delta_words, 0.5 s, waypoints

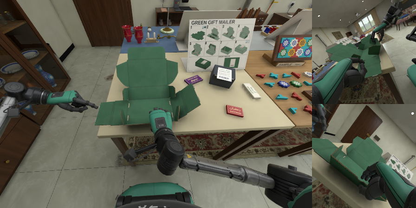R -2 431 252, -3 90 43, -17 -43 89, 19, tips 16 32 123, 21 65 124, 4 68 125, -12 67 122, -27 69 109. L -323 437 308, 41 91 -4, -87 38 -33, 0, tips 33 -78 95, 29 -110 122, 6 -40 64, -10 -37 59, -22 -37 54. Base. Head -3 43. Camera 1281, 1 78 63, 100 -1 0

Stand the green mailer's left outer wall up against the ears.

R left 1 down 10 away 5 tipaway 4 ccw 1 tipleft 1 close 9t500502502i500493501m500492501r500491500l500491500 L left 13 down 1 near 7 tipnear 2 cw 1 tipright 2t500500500i500500500m500500500r500500500l500500501 B500500500 E501500
